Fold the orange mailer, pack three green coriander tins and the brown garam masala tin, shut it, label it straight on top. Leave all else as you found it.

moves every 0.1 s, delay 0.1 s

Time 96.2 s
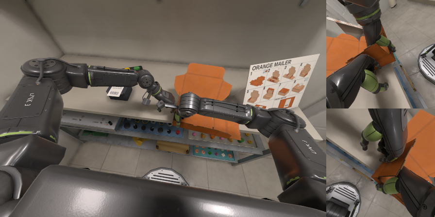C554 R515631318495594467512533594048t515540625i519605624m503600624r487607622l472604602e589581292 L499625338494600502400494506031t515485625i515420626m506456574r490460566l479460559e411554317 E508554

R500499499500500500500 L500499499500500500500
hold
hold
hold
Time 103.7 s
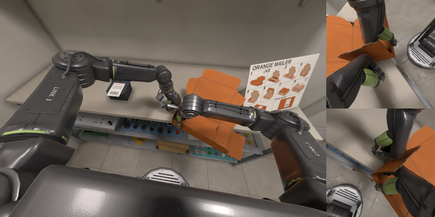C554 R516631317491595469516532593049t518537626i516603624m504599624r487605622l472604602e591582290 L503629343471596504406471518000t514460624i518449625m506456568r490459561l479460555e429552323 E508554

L501497494499501488500t500497498
L501499495500501492500t500498498i500499500m500500501r500500501
L501502496501501497500l500500501
L502503497t500496499i500499500
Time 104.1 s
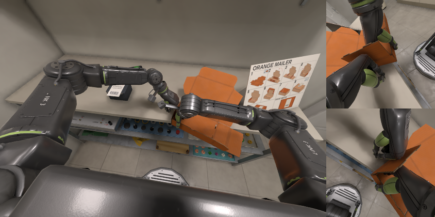C554 R515631317493595468513532594050t517537626i517604624m504600624r487606622l472604602e590582291 L503629342489599501402489519000t514461624i518451625m506456569r490459561l479460555e420557320 E508554

L501505497
L501506497m500500499r500500499l500500499
L501507497501500501500
L501507497
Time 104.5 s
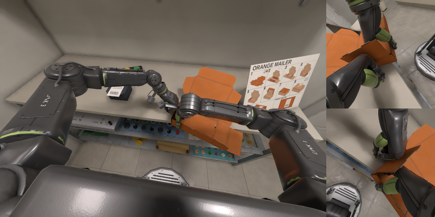C554 R515631318494594468513533594049t517538625i517604624m504600624r487606622l472604602e590581291 L503630342490600501402490519000t514461624i518451625m506456569r490459562l479460556e420559320 E508554

L501507496
hold
hold
hold
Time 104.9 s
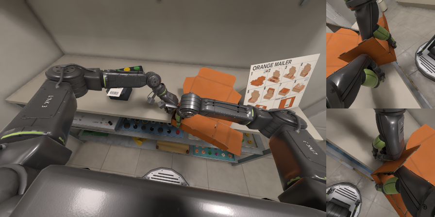C554 R515631318493594467513533593049t516538625i517604624m504600624r487606622l472604602e590581291 L504632342492600501402492519000t514461624i518451625m506456568r490459561l478460555e419560320 E508554

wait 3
L501502497
L501503497
L501503497501501503500t500497498
L502503497
